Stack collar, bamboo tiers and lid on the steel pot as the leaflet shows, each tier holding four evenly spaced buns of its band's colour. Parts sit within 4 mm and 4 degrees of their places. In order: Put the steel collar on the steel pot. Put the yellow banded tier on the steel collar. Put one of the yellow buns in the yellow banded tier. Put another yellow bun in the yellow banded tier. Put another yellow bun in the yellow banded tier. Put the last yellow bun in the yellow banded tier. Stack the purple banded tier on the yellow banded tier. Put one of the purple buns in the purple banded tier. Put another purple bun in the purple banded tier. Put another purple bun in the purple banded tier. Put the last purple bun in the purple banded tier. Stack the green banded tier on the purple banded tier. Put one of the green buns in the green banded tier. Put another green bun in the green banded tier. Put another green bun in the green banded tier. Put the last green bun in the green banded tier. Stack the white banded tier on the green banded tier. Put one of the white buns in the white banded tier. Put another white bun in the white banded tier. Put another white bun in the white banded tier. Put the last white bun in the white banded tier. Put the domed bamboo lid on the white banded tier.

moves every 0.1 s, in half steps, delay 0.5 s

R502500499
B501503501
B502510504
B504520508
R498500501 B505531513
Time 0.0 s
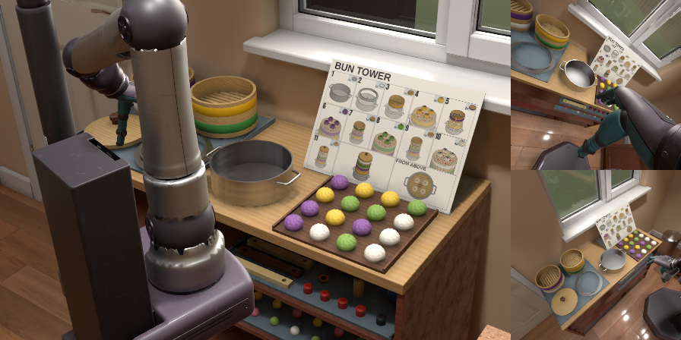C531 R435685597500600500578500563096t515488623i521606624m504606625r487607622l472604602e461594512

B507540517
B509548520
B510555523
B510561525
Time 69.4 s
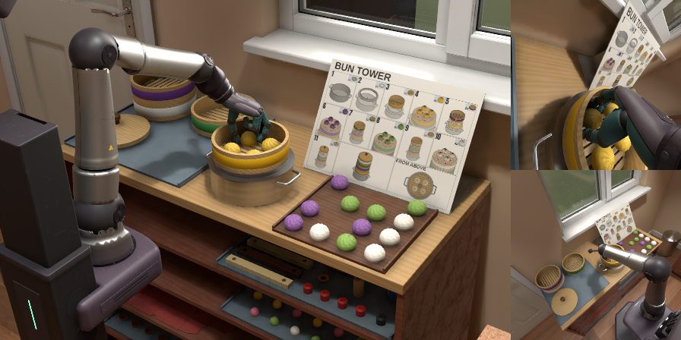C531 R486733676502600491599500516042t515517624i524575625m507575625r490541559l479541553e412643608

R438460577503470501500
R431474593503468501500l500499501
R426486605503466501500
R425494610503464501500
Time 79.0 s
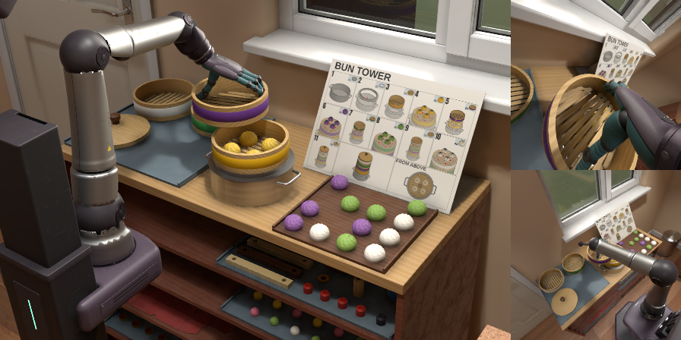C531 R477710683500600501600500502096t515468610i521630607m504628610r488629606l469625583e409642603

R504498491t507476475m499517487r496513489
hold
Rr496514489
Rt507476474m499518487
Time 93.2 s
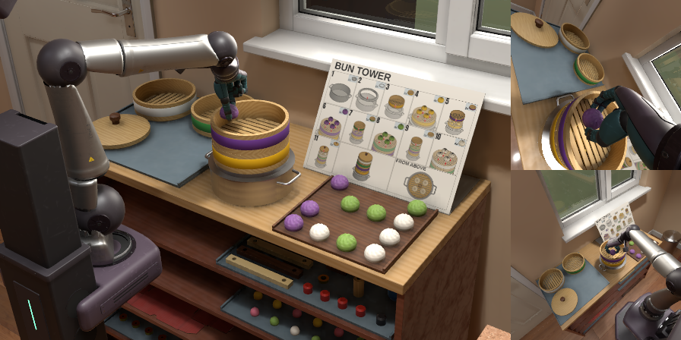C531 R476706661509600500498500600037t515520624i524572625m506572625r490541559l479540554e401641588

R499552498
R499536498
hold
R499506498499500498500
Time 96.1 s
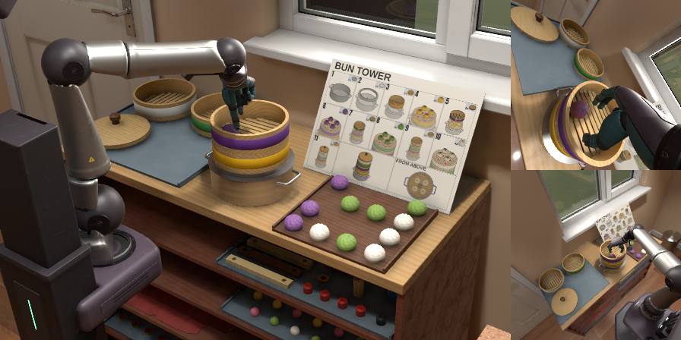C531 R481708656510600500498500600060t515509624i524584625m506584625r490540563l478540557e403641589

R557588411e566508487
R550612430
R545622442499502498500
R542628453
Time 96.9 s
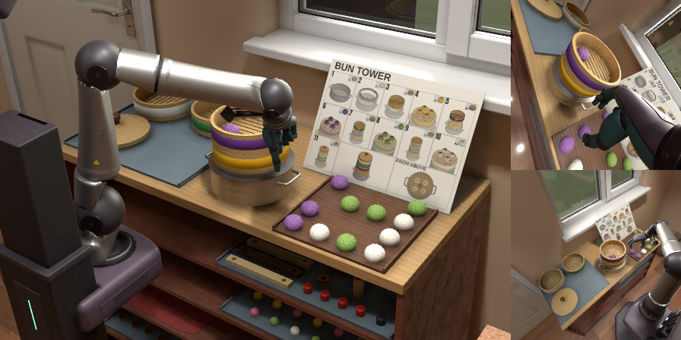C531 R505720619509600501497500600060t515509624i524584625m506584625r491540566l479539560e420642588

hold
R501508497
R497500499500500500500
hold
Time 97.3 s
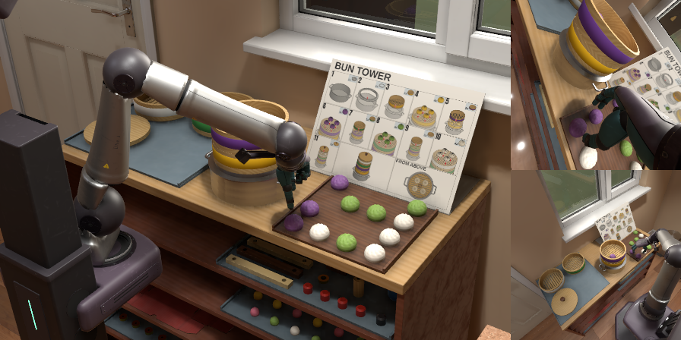C531 R512740612509600500498500600060t515509624i524584625m506584625r491540566l479539560e433646585

hold
R497526499t500506500i500495500m500495500
R496552498
R496560498i500495500
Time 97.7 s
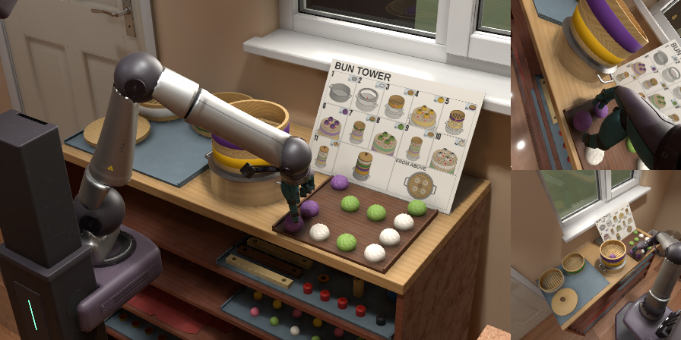C531 R513746611509600500498500600060t515509624i524584625m506584625r491540566l479539560e438648584

R497546499t500504500i500495500m500496500
R497524499t499504500i500495500m500496500
Ri500495500m500496500
Rt500504500i500495500m500496500
Ri500498500m500496500
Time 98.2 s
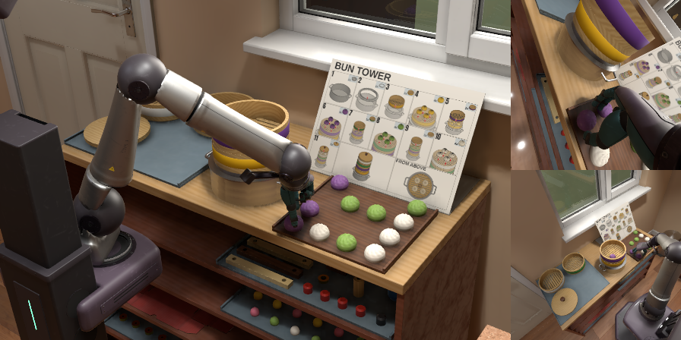C531 R513751611509600500498500600051t515514624i524580625m506580625r491540566l479539560e440648584

Rt500499500i499500500m500496500
Rt500502500i499498500m501500500r499500499
Rt500506499i499496499m500499499r499500497l500500498
R500496500r500500497
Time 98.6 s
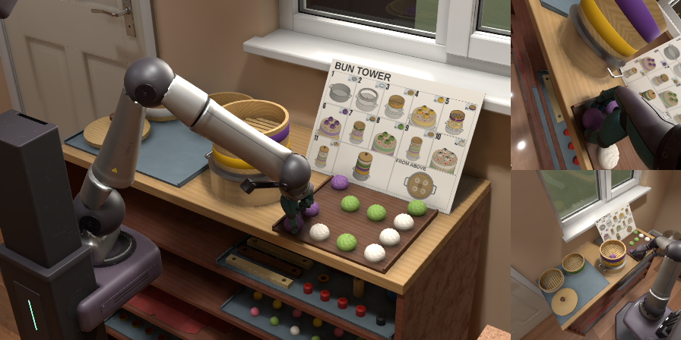C531 R513756610509600500498500600043t515517624i524575625m506576625r491540566l479539560e443650583

R500484500m500498500r500500497l500500497
R499466503i500497500r500500497
R501438513t501505500r500500497l501500498
R500414528500498500500l501501498
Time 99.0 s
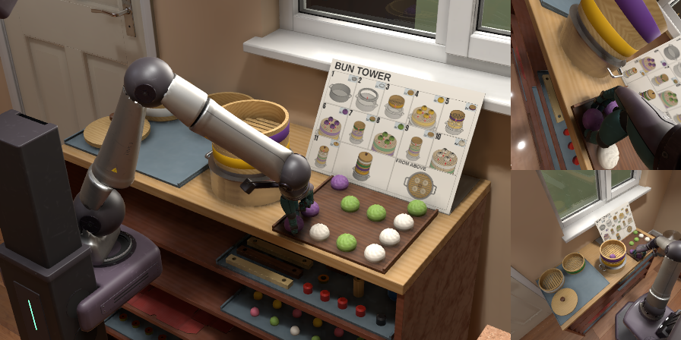C531 R513756610509600500498500600042t515517624i523574626m506574625r490540566l479539560e443650583

R502394543500496500500
R502382552500494500500t500506499i500496499m500497499r500501498l500501498
R503376561501494502500
R502374563501494502500
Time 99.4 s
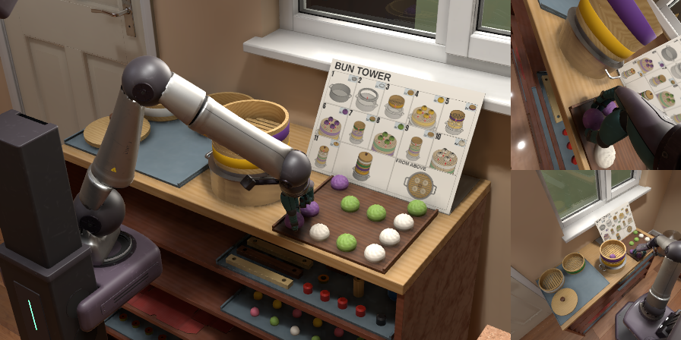C531 R513753611509600500498500600040t515519624i524573625m506574625r490540562l479539556e442649583

R500376572500494500500
R496382576500494500500
R489394585500494500500
R481412592500494500500
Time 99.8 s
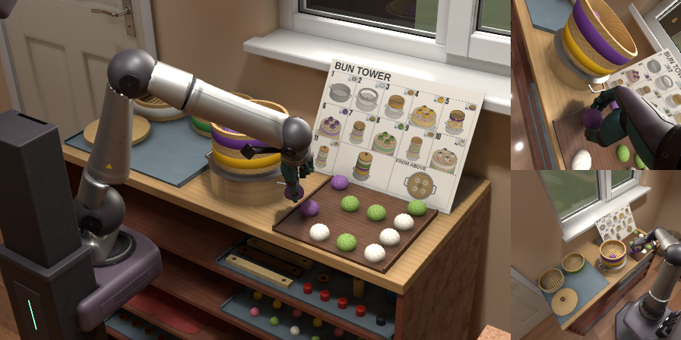C531 R513738617509600500496500600039t515519624i524573625m506574625r490540560l479540555e435646586

R471438602500492500500
R461462608502492499500
R456486611502492499500
R453502606502494499500
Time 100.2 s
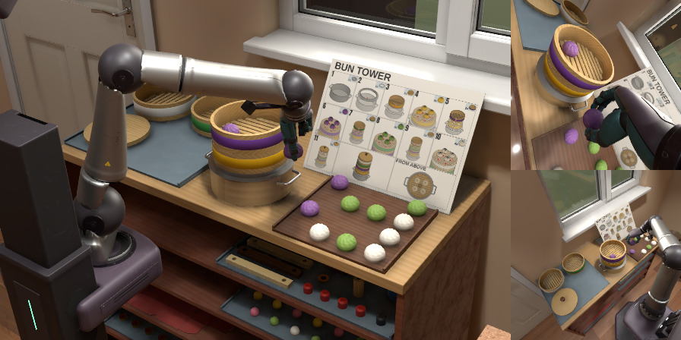C531 R514717628509600500492500600038t515520624i524572625m506573625r490541559l479540554e430645589

R454512596500494500500
R460514579
R473510550
R486506524
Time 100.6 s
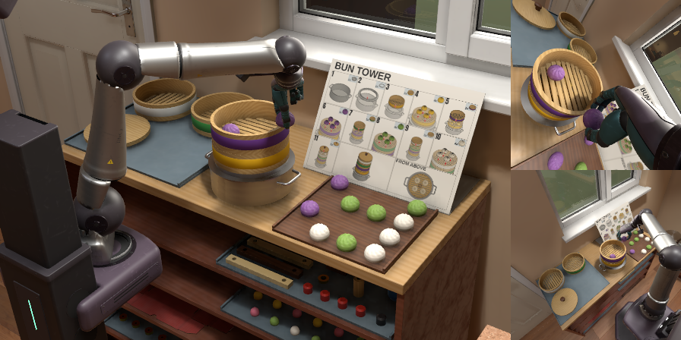C531 R509704648509600501488500599037t515520624i524572625m506573625r490541559l479540554e429644592

hold
hold
R499498498
hold
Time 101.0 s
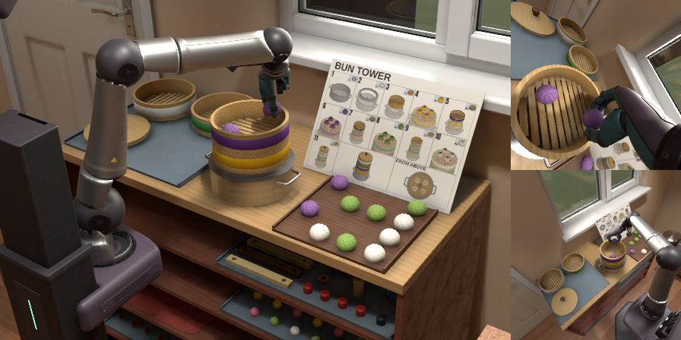C531 R502706662509600501485500599037t515520624i524572625m506573625r490541559l479540554e428644594

hold
hold
R498496497t501505500r500501499
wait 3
Rt501506499i499497500m500497500
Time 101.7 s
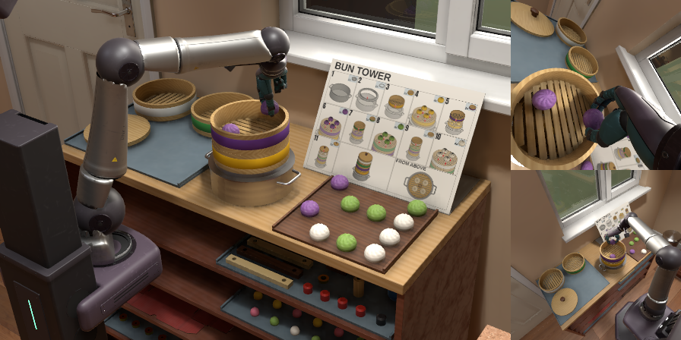C531 R501707666509600501485500599037t515520624i524572625m506573625r490541559l479540554e428644595

hold
hold
R497524499
R496550500
R495566499
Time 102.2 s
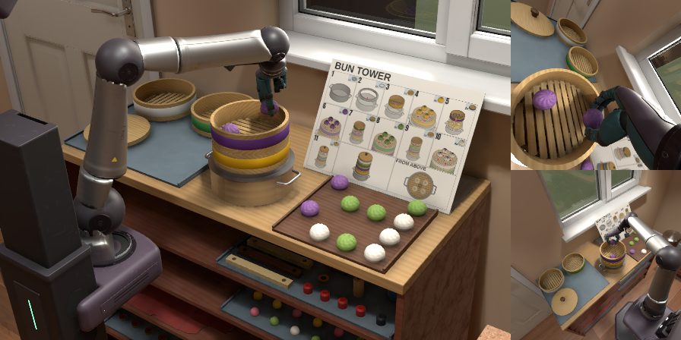C531 R501706665509600501485500599037t515520625i524572625m506573625r490542559l479540554e428644595

R497564499
R497550499t499505499
R497534499
R499518498
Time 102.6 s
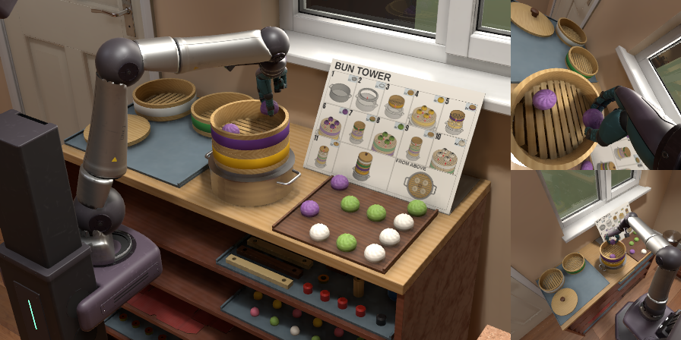C531 R501707665509600501485500599036t516521624i524572625m506572625r490542559l479540553e428644595

hold
hold
hold
Rt500504499i500498500
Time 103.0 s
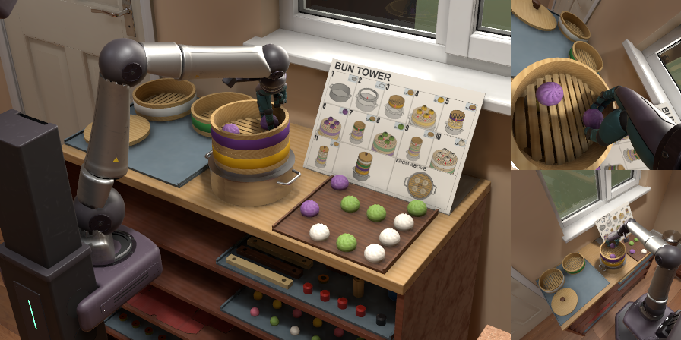C531 R500718666509600501485500599036t516521624i523572625m506572625r490542559l479540553e430645595

R499496498t500501500i500499500m500499500
R499494498t500499500i500501500m500501500
R497488499t500497500i500503500m500503500
R496476498t500495500i500506500m500506500
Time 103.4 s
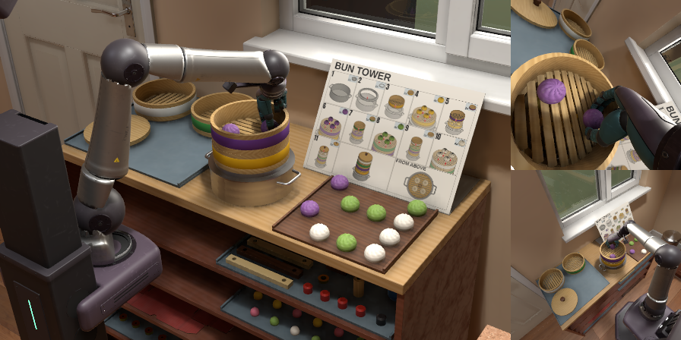C531 R500720666509600501485500599036t515521624i523571625m506572625r490542559l479540553e430645596

R500458496t500490500i500512500m500511500r500499503l500500502
R509434479500508500500i500510500r500498503l500500503
R520418459500518500500r500498504l500500503
R541424435500528500500r500499503
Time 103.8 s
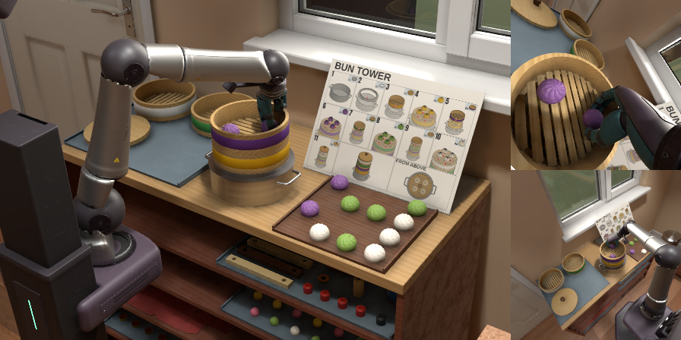C531 R500720666509600501485500599037t515520624i524572626m506573625r490542559l479540553e430645596

R559444418500532500500l500500502
R574482404500532500500r500500502
R579518397500532500500
R570558402500532500500r500500502l500499501
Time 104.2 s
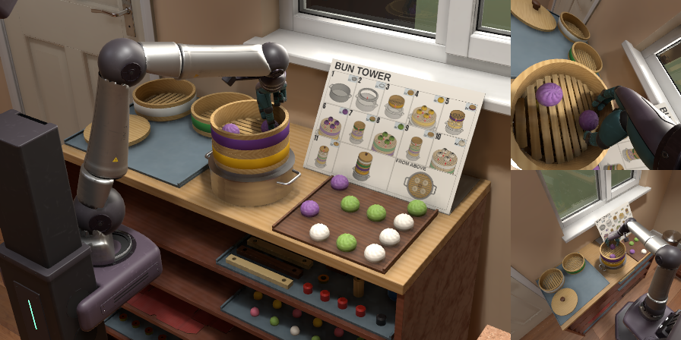C531 R501714665509600501485500599056t515511624i524583626m507583625r491541561l479540555e429644595

R556588412500532500500r500501502l501499502
R539610424500530500500
R525622435500530500500
R516628440499528498500
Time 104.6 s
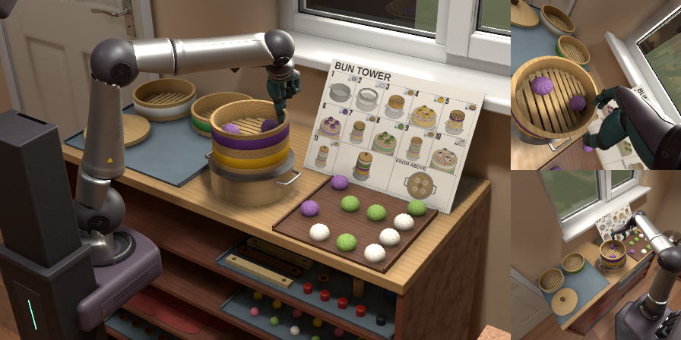C531 R507704655509600500500500600060t515509624i524584626m507584625r491539564l478540557e426644593

R512628445499526498500
R509614451499522498500
R507594459500518500500
R504560475
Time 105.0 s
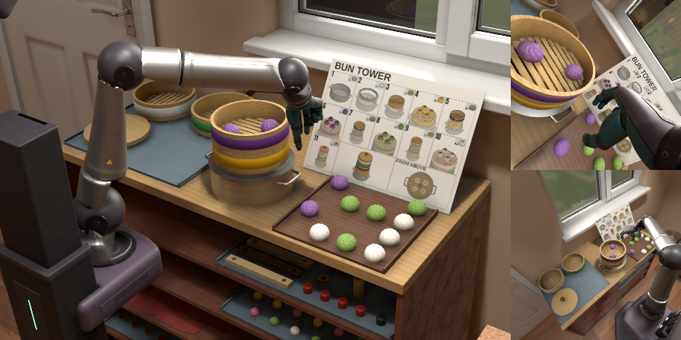C531 R519714639508600498519500598060t515509624i524584626m506584625r491540566l479539559e430645591

hold
hold
hold
hold
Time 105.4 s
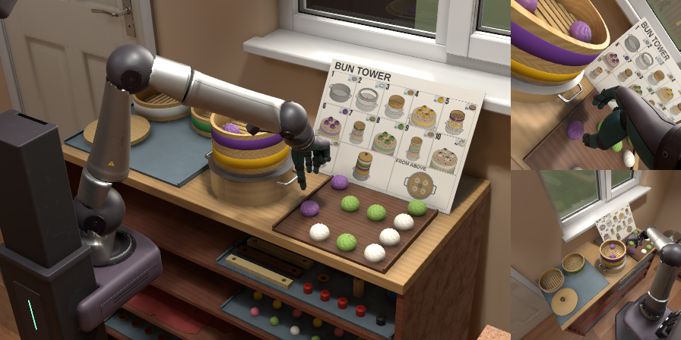C531 R523738628508600497536500593060t515509624i524584626m506584625r491540567l479539560e435646590

hold
hold
R498498501
hold
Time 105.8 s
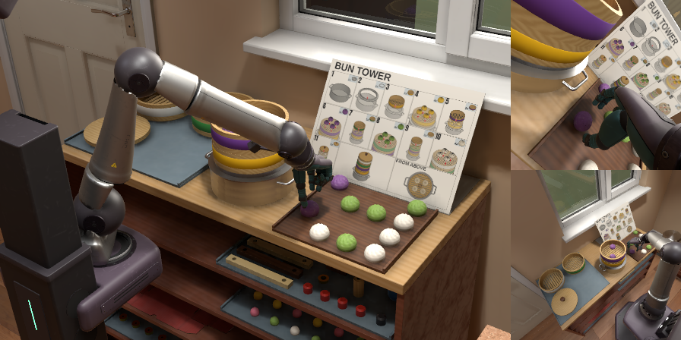C531 R523746625508600496540500592060t515509624i524584626m506584625r491540567l479539560e438647589

hold
R497528499t500505500i500495500m500495500
R497554499501502497500
R497562499t500505500i500495500m500495500
R497546499t500504500i500495500m500495500
R497524499500500500500t500504500i500495500m500495500
R497510499t500504500i500495500m500495500
Rt500504500i500494500m500495500
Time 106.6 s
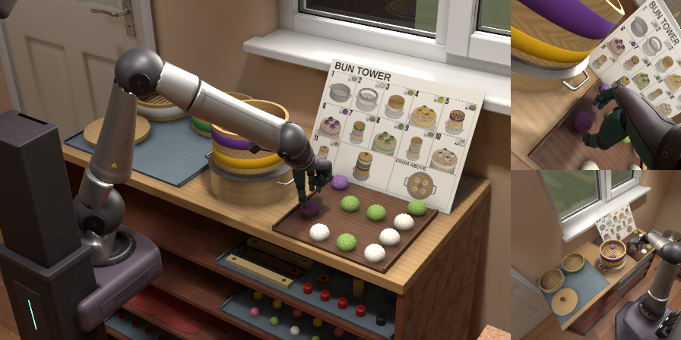C531 R523748625508600496540500592056t515511624i524582626m506582625r491540567l479539560e438647589

Rt500504500i500494500m500495500
Rt500501500i500499500m500499500
Rt500506499i500498499m500498499r499500498l500500498
Rr499500497
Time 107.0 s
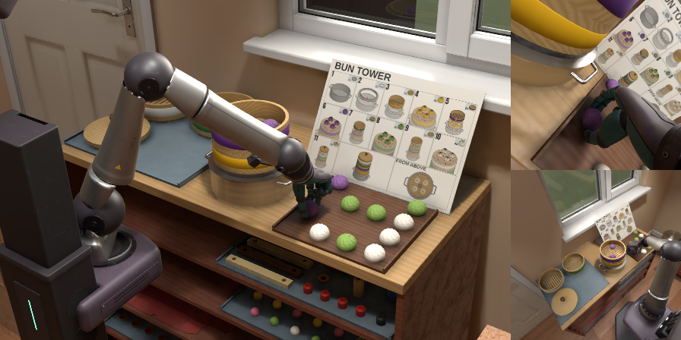C531 R523756625508600497541500591044t515516624i524576626m506576625r491540567l479539560e442649588

R500496500t500507499i500496499m500496499l500500497
R500484500r500500497
R498464501500502500500r500500497l500500498
R490432506500508500500i499497500r500500497l500500498
R482404513500518500500t501506499l500500498
